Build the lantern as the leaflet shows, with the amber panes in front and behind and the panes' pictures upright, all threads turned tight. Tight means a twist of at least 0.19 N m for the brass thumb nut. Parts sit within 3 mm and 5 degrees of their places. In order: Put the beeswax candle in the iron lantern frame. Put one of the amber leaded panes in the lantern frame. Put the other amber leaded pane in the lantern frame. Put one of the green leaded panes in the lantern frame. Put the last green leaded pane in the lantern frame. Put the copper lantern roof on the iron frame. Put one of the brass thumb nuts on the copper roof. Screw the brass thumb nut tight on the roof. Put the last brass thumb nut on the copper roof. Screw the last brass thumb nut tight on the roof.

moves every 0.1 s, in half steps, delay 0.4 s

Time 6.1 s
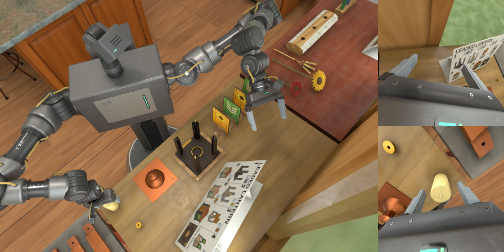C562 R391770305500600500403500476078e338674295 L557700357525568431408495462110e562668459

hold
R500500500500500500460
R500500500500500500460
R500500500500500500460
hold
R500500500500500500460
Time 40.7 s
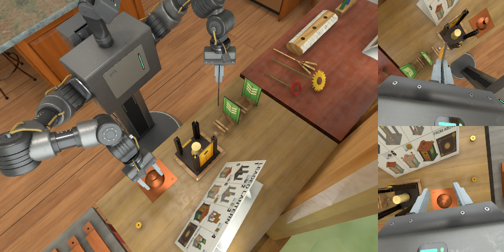C562 R450726316533590471433500425060e374643315 L511691400496595470401500514003e518631484

L427540444488542506500
L445540461489534504500
L462536471491526504500
L479522485493514503500
hold
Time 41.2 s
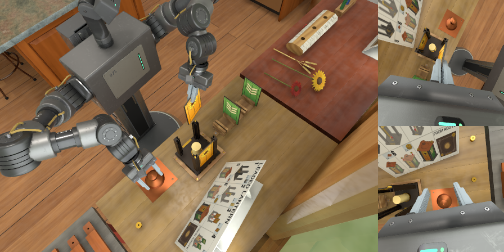C562 R450726316533590471433500425060e374643315 L485694380476593470418498558003e516633465

hold
hold
hold
L498516498502500500500
L497530497
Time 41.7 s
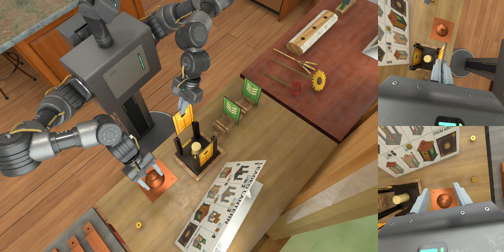C562 R450726316533590471433500425060e374643315 L477700374469590470430500572003e518638458

L497538497
L498536500
L500538502
L500544502
L500558500
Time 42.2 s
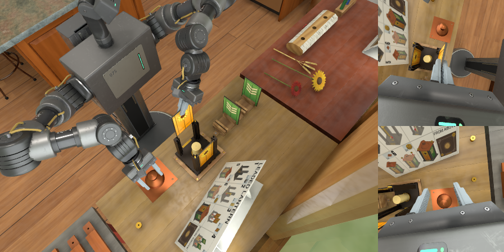C562 R450726316533590471433500425060e374643315 L476703374469590470430499572003e518639457

L500574500
L500588500
L500596500
L500596502
L500590502
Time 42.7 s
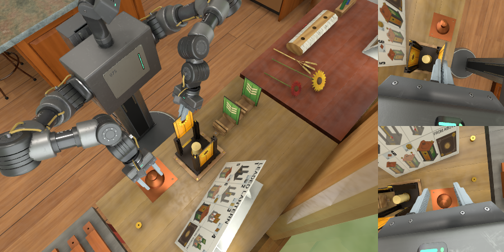C562 R450726316533590471433500425060e374643315 L476713374469590470430500572003e521645454

L500576500
L500562500e507534485
L500548500
L500536500
L500520500
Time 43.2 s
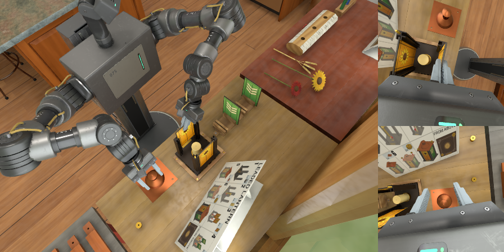C562 R450726316533590471433500425060e374643315 L476735374469590470430500572003e526658449

hold
hold
L500500500500500500520
hold
hold
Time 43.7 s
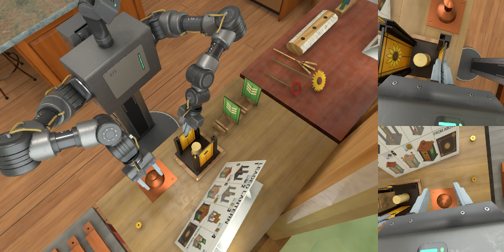C562 R450726316533590471433500425060e374643315 L476747374469590470430499572003e528665446

hold
hold
hold
L506482508
L513460515500500500507
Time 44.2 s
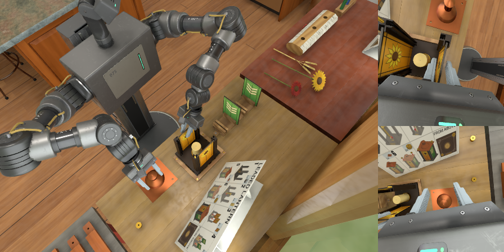C562 R450726316533590471433500425060e374643315 L476747374469590470431499572023e528665446

L522436521500498500500
L528426529502492500500
L541422538507470497500
L554422549513446495500
L570432561515428495500e492436572
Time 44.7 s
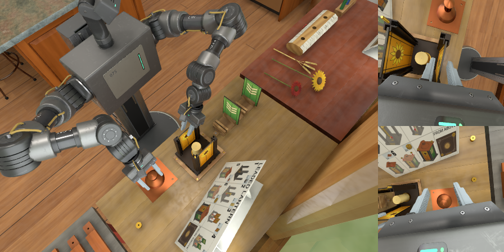C562 R450726316533590471433500425060e374643315 L478742375469590470430499572030e528663448

L584448574515420495500e494446581
L594468583512416494500e501462586
L597486586508416494500e504478581
L598502584501414494500e509492578
L597518579497416493500e511504568
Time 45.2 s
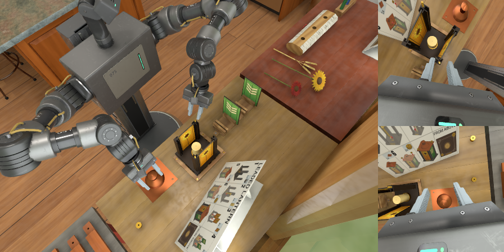C562 R450726316533590471433500425060e374643315 L490725386482593468410497542030e528650462

L591534568494420492500e515516553
L584546556492428492500e515522534
L571552541491436494500
L557552527491446494500
L542544516491458496500
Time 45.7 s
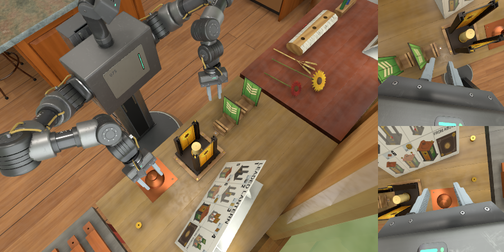C562 R450726316533590471433500425060e374643315 L513724405509594467403500475030e530646482

L529536509491468496500
L516522504495482497500
hold
hold
hold
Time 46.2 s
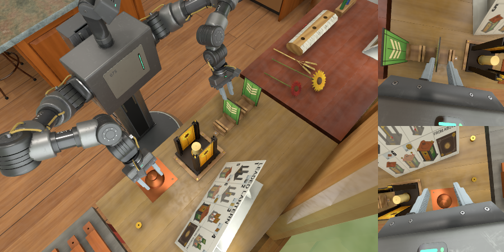C562 R450726316533590471433500425060e374643315 L527735412527591468424500435030e533652486

L500498500500500500500
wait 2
L505514497
L510528492
L515542487
L516544485
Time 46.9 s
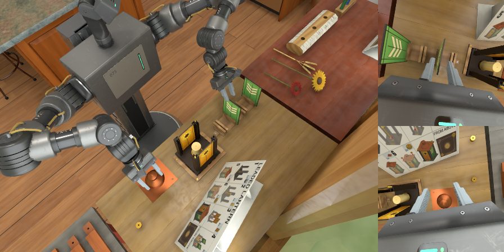C562 R450726316533590471433500425060e374643315 L529737413530590468428500431030e534653485

L513542487
L510534490
L506520493
hold
L500500500
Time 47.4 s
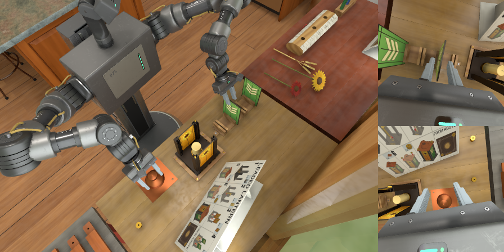C562 R450726316533590471433500425060e374643315 L531743410530590468428500431030e536658482

L500498500500500500469
hold
hold
hold
hold
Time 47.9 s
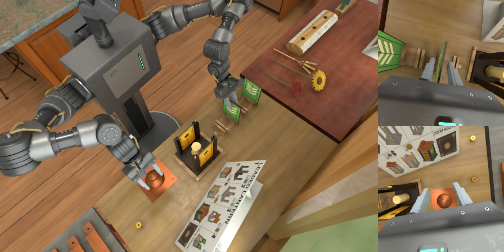C562 R450726316533590471433500425060e374643315 L532748409530590468428500431030e538662480

hold
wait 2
L500478502e491478502
L498454500
L497424497
L491408496
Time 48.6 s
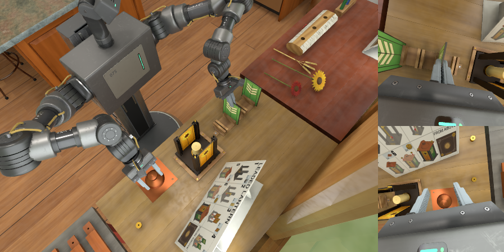C562 R450726316533590471433500425060e374643315 L533748409530590468428500431003e538662480

L479392483500498498500
L466386468
L446388447e436410457
L430394431e418400444
L419404422e411410431
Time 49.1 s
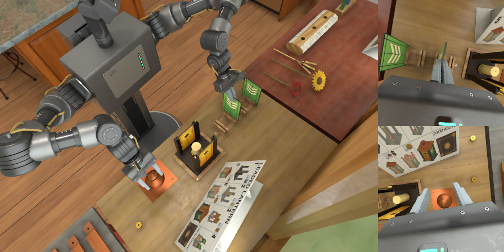C562 R450726316533590471433500425060e374643315 L532734408530590468428500431003e535654483

L415410415e415428423
L414422411e418446418
L411430406e415458413
L410444401e412470408
L407456397e409480405
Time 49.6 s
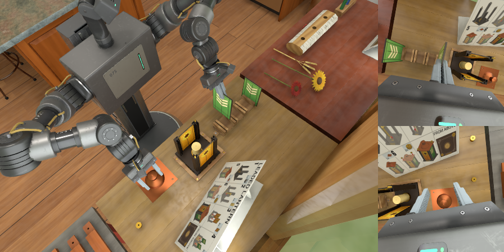C562 R450726316533590471433500425060e374643315 L517709395531590469429501430003e519634473

L407474397
L412490402
L425508415
L438520430
L454526449
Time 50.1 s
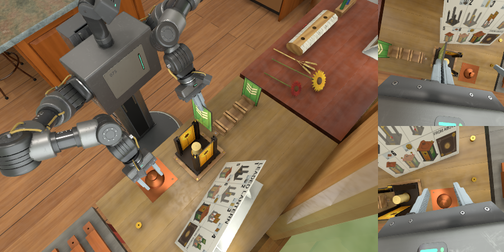C562 R450726316533590471433500425060e374643315 L496695372531590469429501430003e499624453

L465524463
L482516481
hold
L500500500
hold
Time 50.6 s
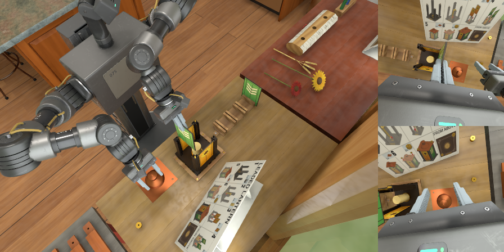C562 R450726316533590471433500425060e374643315 L479699354531590469429501430003e482627434

hold
hold
L500514500500502502500
L502530500
L502538500
L502536500
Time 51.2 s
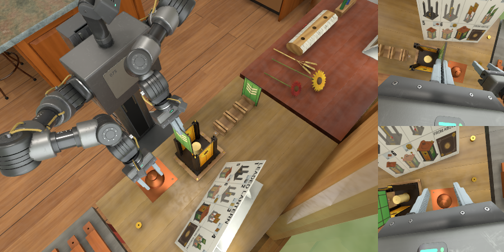C562 R450726316533590471433500425060e374643315 L478700353531590469428500430003e480629431

L500538500
L500544502e510516490
L500558502e514522485
L500572502e515530479
L500586500e519542471
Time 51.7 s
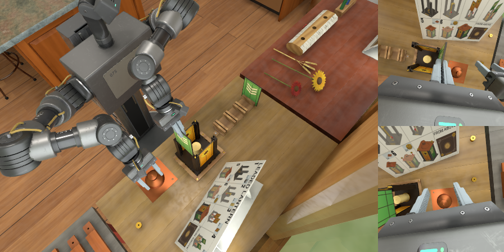C562 R450726316533590471433500425060e374643315 L478707353530590469428500431003e483632429

L500598500e520552468
L500598500e518554467
L500592502e515552469
L500578500e510544474
L500562500
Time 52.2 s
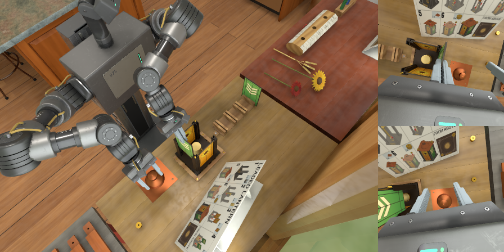C562 R450726316533590471433500425060e374643315 L478721353530590468428500431003e487638425

L502548500
L502536500
L500520500
L500508500
hold
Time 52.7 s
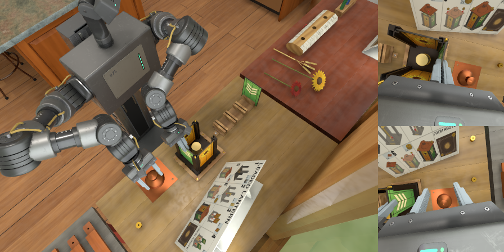C562 R450726316533590471433500425060e374643315 L478742353530590468428499431003e489650418

hold
L500500500500500500520
hold
hold
hold
hold
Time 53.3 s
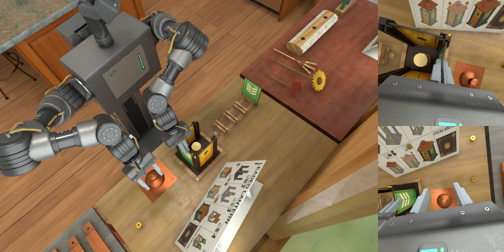C562 R450726316533590471433500425060e374643315 L478747353530590468428500431003e490653416

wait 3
L494480509
L486458517500500500507
L479430528
L481418539
L496410561
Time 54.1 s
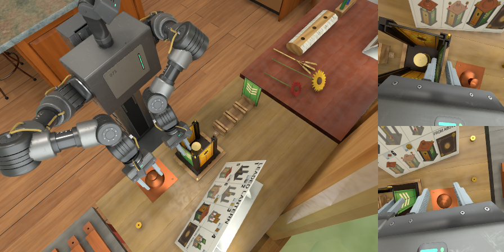C562 R450726316533590471433500425060e374643315 L478747353530590468428500431023e490653416

L518412584500500502500e532426585
L546426605
L568444616
L581466621
L590478619500500500500e581484629
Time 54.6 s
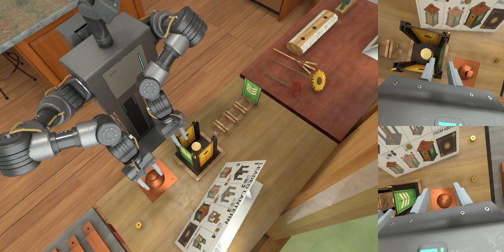C562 R450726316533590471433500425060e374643315 L475732360530590468428499431030e490642424

L595490616e578496633
L599494615
L603502614500500498500
L604510610
L609518607498500498500e561550645
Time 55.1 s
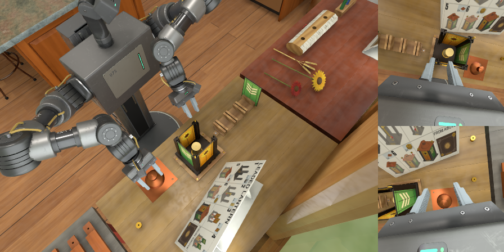C562 R450726316533590471433500425060e374643315 L490719386529590467427498431030e507631450

L610522603
L611528599498498498500
L612532595499498496500
L608540584497500495500
L604544575497500495500e514584608
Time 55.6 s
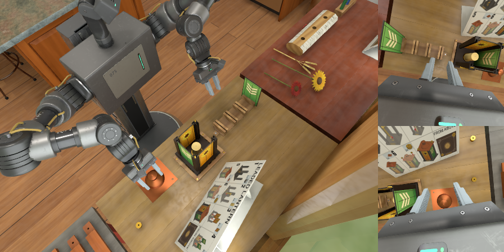C562 R450726316533590471433500425060e374643315 L514720411530589466427498431030e524638483

L591546558
L580546545499498496500
L561540528
L547534519499500496500
L526520510
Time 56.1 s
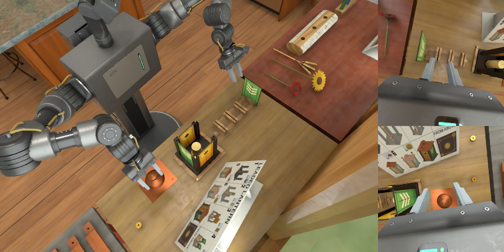C562 R450726316533590471433500425060e374643315 L541728432532588464427498431030e533658515

hold
hold
hold
hold
hold
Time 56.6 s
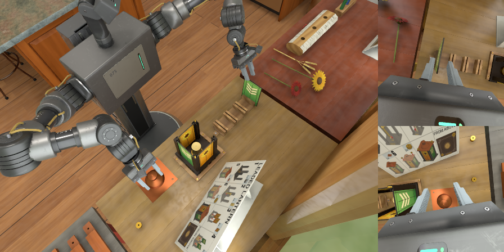C562 R450726316533590471433500425060e374643315 L555737439534587464428500431030e534669525

hold
L506512493
L513526487500498500500
L518540484
L519542482
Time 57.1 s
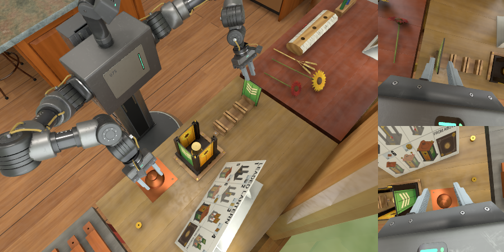C562 R450726316533590471433500425060e374643315 L555737439534587464428500431030e534669525

L516540483
L513532487
L508520494
L503508497
hold
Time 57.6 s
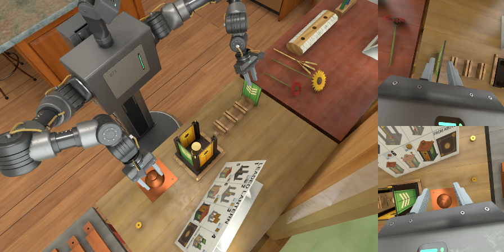C562 R450726316533590471433500425060e374643315 L558744436534587464428500430030e536671521

L500498500500500500469
hold
hold
hold
hold
hold
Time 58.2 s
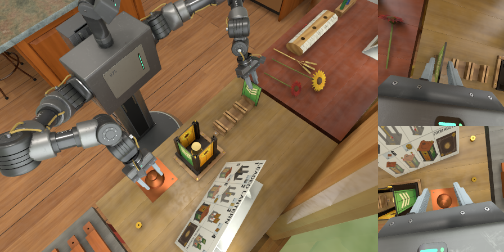C562 R450726316533590471433500425060e374643315 L560748435535587464428500430030e537674519

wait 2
L498480500
L498458500e492472500
L498430498
L493416494
L481402483
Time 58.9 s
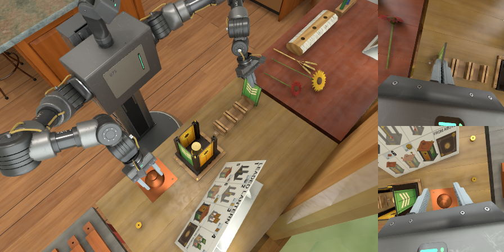C562 R450726316533590471433500425060e374643315 L560748435535587464428500430003e537673519

L470398471
L451398452e481422448
L435404436500500498500e479414432
L421412423e469404419
L417418415e458400413
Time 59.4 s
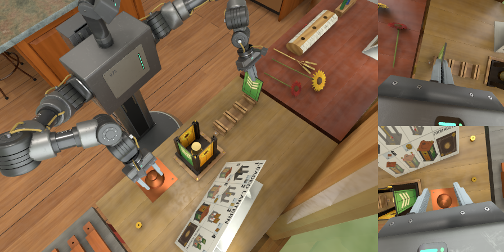C562 R450726316533590471433500425060e374643315 L558732434534587464428499430003e535665519

L417428415e451406409
L417434413e450420406
L414440411
L413448406
L411456404
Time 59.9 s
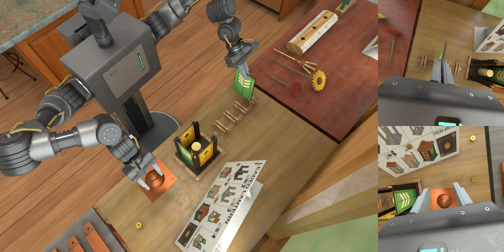C562 R450726316533590471433500425060e374643315 L543711419535586464428500430003e528645503

L410468401
L413482404e440468396
L420496412e442478403
L431510425e452490415
L442520438
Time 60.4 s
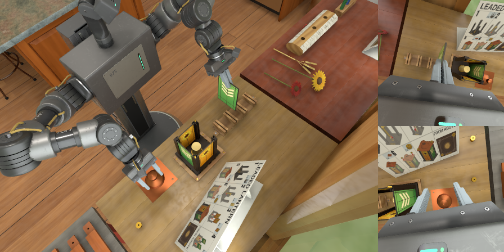C562 R450726316533590471433500425060e374643315 L523697398535587464428500430003e516629481

L456524451
L469522466
L482514481
hold
hold
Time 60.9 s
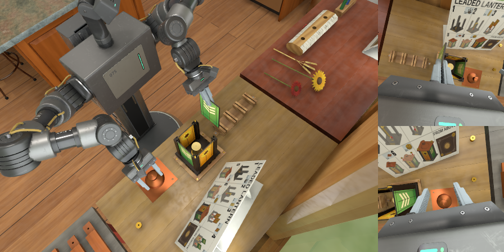C562 R450726316533590471433500425060e374643315 L504697378535587464428500430003e504625458

L500498502
hold
hold
L500514500502500502500
L500528500
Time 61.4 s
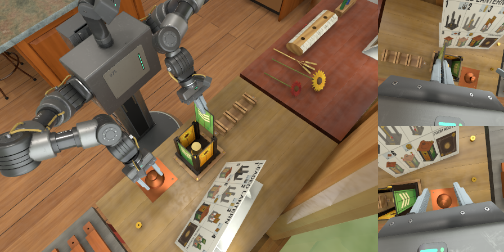C562 R450726316533590471433500425060e374643315 L500700373535586464428500431003e501626452

L502538500
L502536500
L500538502
L498544502
L498558502
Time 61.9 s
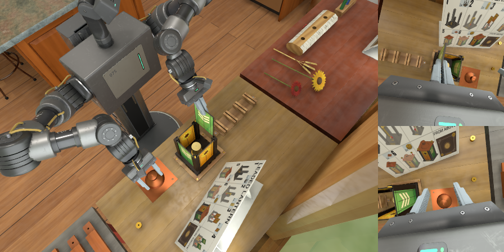C562 R450726316533590471433500425060e374643315 L500704373534587464428500431003e503627451

L500574500e515532471
L500588500e516540465
L500596500e517548461
L500596502e518554459
L500590502
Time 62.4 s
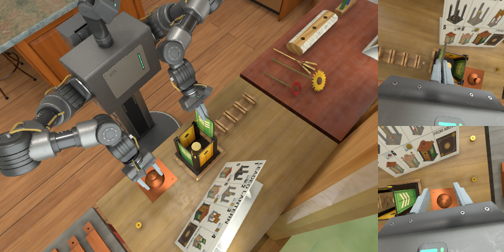C562 R450726316533590471433500425060e374643315 L500715373534587464428500431003e506632448

L502576502
L500562500
L500546500
L500536500
L500520500
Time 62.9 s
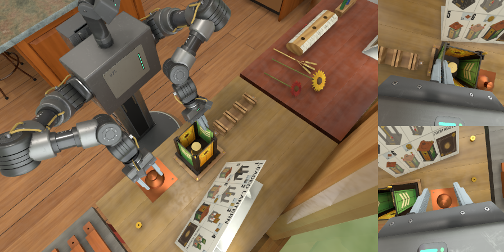C562 R450726316533590471433500425060e374643315 L500737373534587464428500431003e510644439

hold
hold
L500502500500500500520
hold
hold
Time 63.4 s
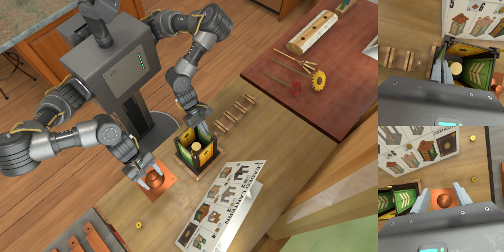C562 R450726316533590471433500425060e374643315 L500746373534587464428499431003e512651434

hold
hold
hold
hold
R495508503502488502512 L494482509
R488518508501476506500 L486462515
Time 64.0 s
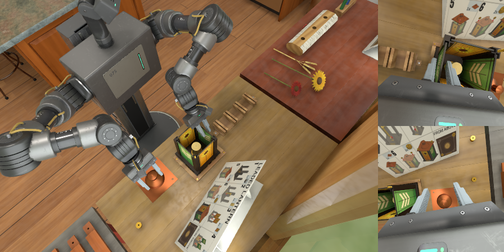C562 R450726316533590471433500425060e374643315 L500747373534587464428500431023e512652434

R479528512502464509500 L478440524
R472534516502454511500e467526482 L474430531502500500540e478440534
R467544519504444511500e458536476 L491422549502500500540e487434557
R462550522504436511500e455544473 L514422565502498500540
R461558526506428510500e449554470 L549434581504498501540
R463562528507422506500e449558472 L577456587506498501540
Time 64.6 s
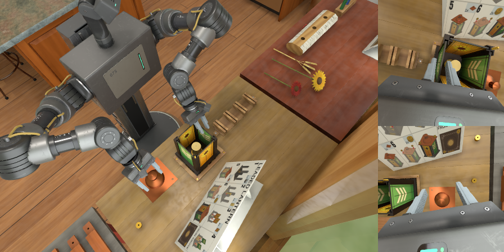C562 R448729317533591476444498417072e371646313 L498741376534587464428499431023e510647436

R464566531506420501500e451568470 L599478588506500501540
R469566530505420497500e456580469 L606494584506500501539
R473564529506426493500 L604504575
R480560526506432491500 L596508565504498501500
R486552524505442489500 L584510554504498501500
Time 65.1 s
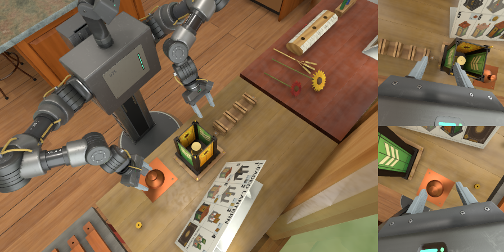C562 R440741322533594497494499400072e361656307 L504725391534588466429501430071e514635456

R494544519505450489500 L572508545504500501500
R498536516502460490500 L558508536504500501500
R501528513502470492500 L543504526
R502516509501482494500 L525504516
hold
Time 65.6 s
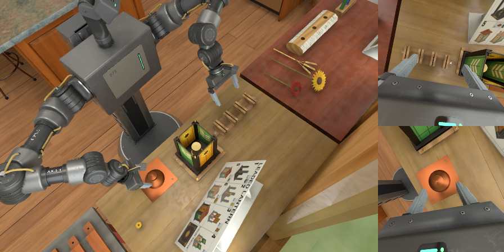C562 R434756329533592521550502413072e353672302 L527725407533589469429502430110e527642481

L502500500500500500500
hold
hold
hold
R505514505
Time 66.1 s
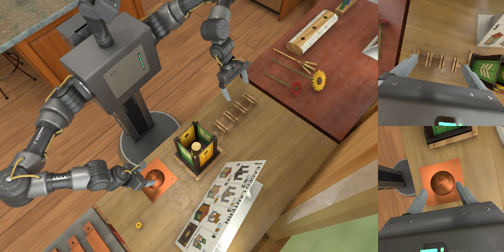C562 R434761332532590530568500427072e354677300 L536726413533590471429503430110e531646489

R510528510500500502500
R515542514
R519544515 L500500500
R517542514
R511534513
R505522507
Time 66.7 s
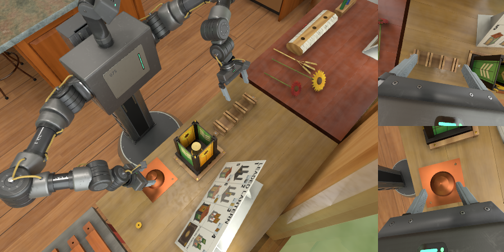C562 R435764333532590530568500426072e355678300 L536726413533590471429503430110e531646489

Re506498499
hold
hold
hold
R500500500500500500460
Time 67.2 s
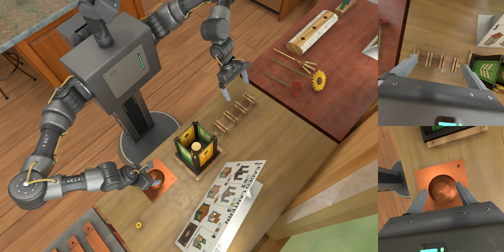C562 R438773335532590530568500427072e362683299 L536726413533590471429503430110e531646489

R500500500500500500460
R500500500500500500460
R500498502500500500460
R500498502500500500460
hold
